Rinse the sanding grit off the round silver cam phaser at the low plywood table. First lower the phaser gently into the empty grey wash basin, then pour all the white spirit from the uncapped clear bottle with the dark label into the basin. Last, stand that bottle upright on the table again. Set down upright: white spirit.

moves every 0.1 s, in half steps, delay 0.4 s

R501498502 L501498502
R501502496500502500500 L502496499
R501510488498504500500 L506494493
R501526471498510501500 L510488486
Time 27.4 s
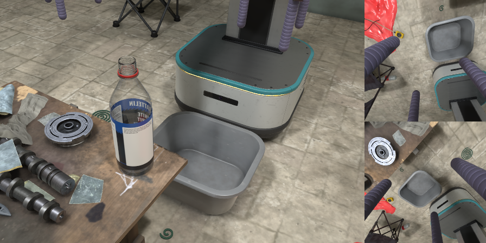C539 R439570440500600500413500549116e478461519 L545567401500600500413500549116e592450470

R503542455498516501500 L514482479
R503554439496522501500 L520476468
R503564431494526500500 L525470459
R504568425494528500500 L529464452
R503568422491528502500 L534458447
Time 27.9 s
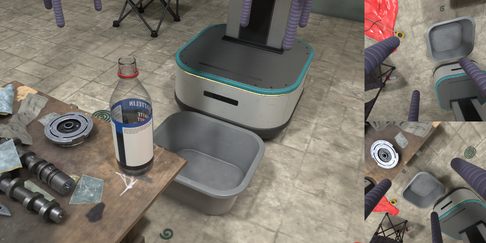C539 R439575435500600499416500554116e478464516 L547565399500600500413500549116e593450469

R503568422491528502500 L534458447
R502568424493528502500 L529462450
R503564429493524502500 L525470459
R501556438494522500500 L520476470
R501540455494516500500 L513482481
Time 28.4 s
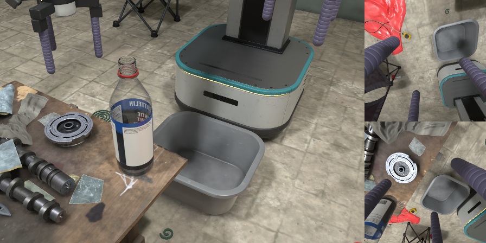C539 R440593415499600495432503573116e478483500 L554556385500600500413500549116e598451465

R501524473496510501500 L507488487
R500508485496506501500 L503492495
hold
hold
L500498502
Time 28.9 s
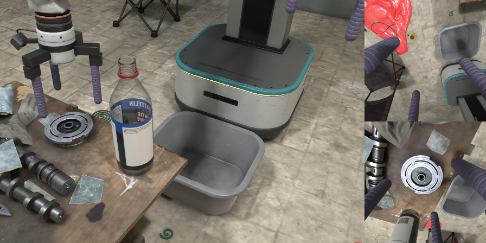C539 R440608399497600492447506585116e478510491 L560550376500600500413500549116e601454461

hold
R501498504
R500496506 L499496504
hold
hold
hold
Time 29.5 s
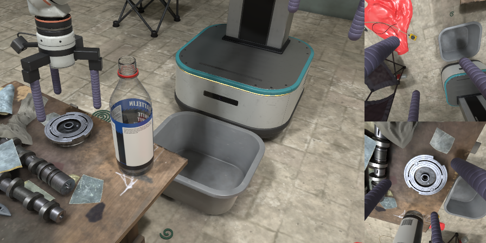C539 R440609397496599490449506586116e478513490 L560549376500600500413500549116e601454460

R502510500
R502526500
R500540498
R500546498
R500546498
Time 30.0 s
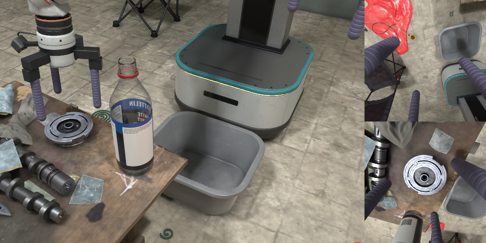C539 R440609398496599490449507586116e478512490 L560549376500600500413500549116e601454460

R499538498
R498528500
R500516502
R501506504
hold
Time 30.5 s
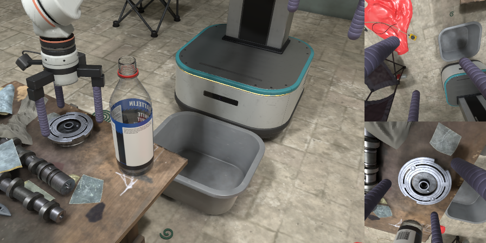C539 R440620397496599491449506586116e478524489 L560549376500600500413500549116e601454460

hold
hold
hold
hold
hold
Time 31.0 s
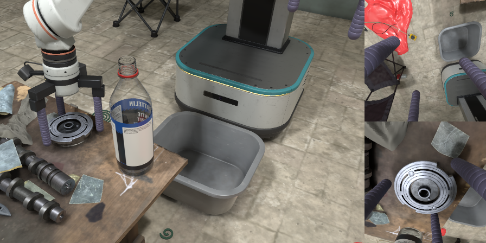C539 R440624396496599490449506586116e477530490 L560549376500600500413500549116e601454460

R503496503
hold
hold
hold
R500498506500500500474
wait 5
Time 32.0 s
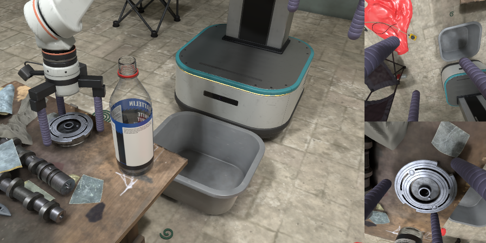C539 R440624396496599490449506586113e478530490 L560549376500600500413500549116e601454460

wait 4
R501492502
R501482502
R501466504
R501446504
R501434504
R501434504
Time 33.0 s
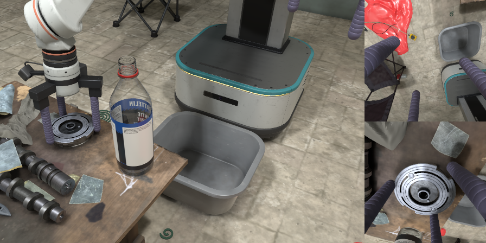C539 R440624396496599491449506586101e478530490 L560549376500600500413500549116e601454460

R501446504
R501464502
R501480502
R501488504
hold
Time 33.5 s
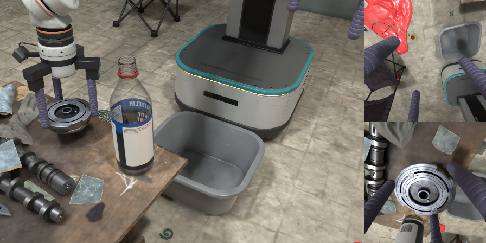C539 R440612396496599490449506586101e478518490 L560549376500600500413500549116e601454460

hold
hold
hold
Re490514500
hold
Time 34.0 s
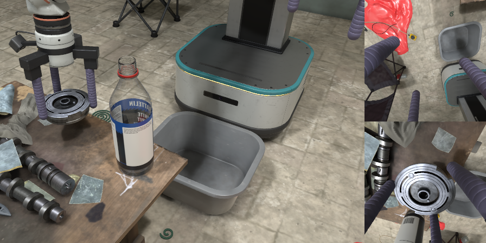C539 R440608396496599490449506586101e478514490 L560549376500600500413500549116e601454460

Re483514504
Re480514505
Re480514505
hold
Re483516504
hold
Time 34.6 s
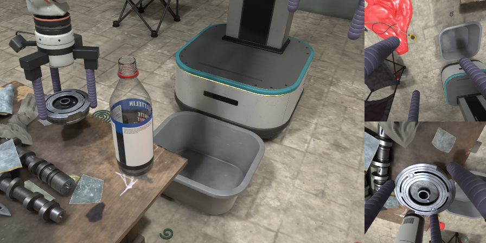C539 R440608396496599491449506586101e476515491 L560549376500600500413500549116e601454460

R500494502e487518501
Re487518503
Re487518503
Re489518503
Re489518503
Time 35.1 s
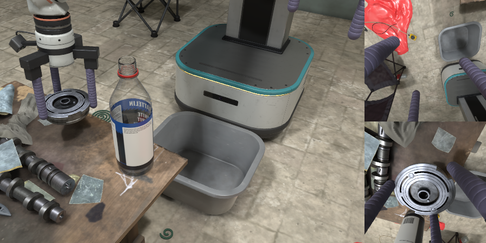C539 R440608396496599491449506586101e472515493 L560549376500600500413500549116e601454460

Re489520503 L501496502
hold
Re491522502
hold
Re491522504
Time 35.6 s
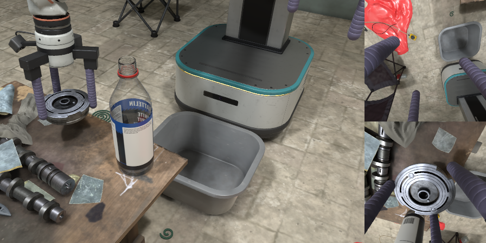C539 R440608396496599491449506586101e468517494 L560549376500600500413500549116e601454460

hold
Re493522504
R506490508
R515486516
R529480524
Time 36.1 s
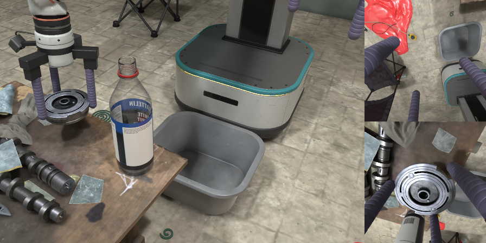C539 R440608396496599491449506586101e464521496 L560549376500600500413500549116e601454460

R539476533
R548478541e472452528
R558484548e474456529
R565490553
R573500555
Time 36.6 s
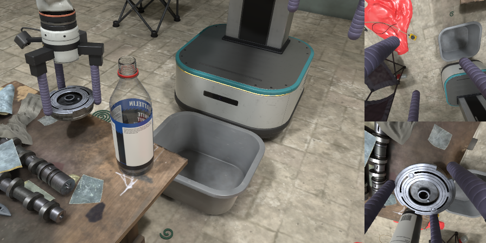C539 R443606399496599490449506586101e459516500 L560549376500600500413500549116e601454460

R579514557
R579532555e503482505
R576542552e505496497
R570552549
R567558544
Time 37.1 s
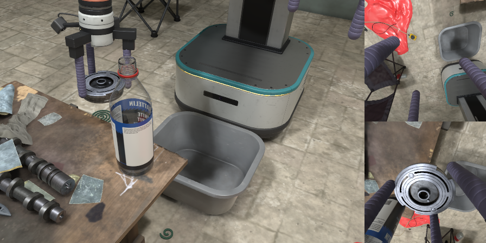C539 R460604411496599490449507586101e453501508 L560549376500600500413500549116e601454460

R564564541
R565568537e526524471
R561570536e526532469
R559572535e533532467
R559572535e537534466
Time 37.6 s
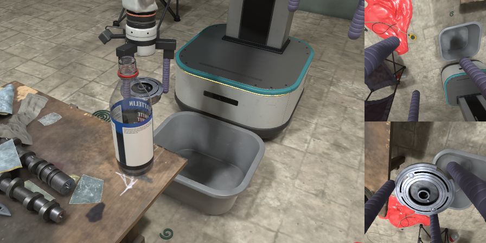C539 R480618425496599490449506586101e456497507 L560549376500600500413500549116e601454460

R559572535e542536465
R559572535e546538466
R561570536e550540467
R561568538e553544468
R559566537e544552474
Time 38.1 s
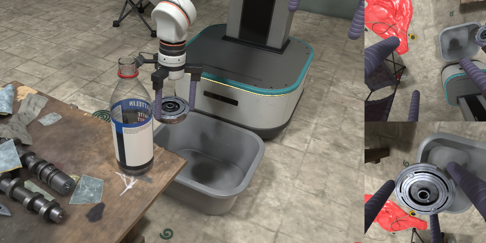C539 R497639434496599491449506586101e465503498 L560549376500600500413500549116e601454460

R555558534e538552479
R546548530
R534530521
R521516514
R509504506
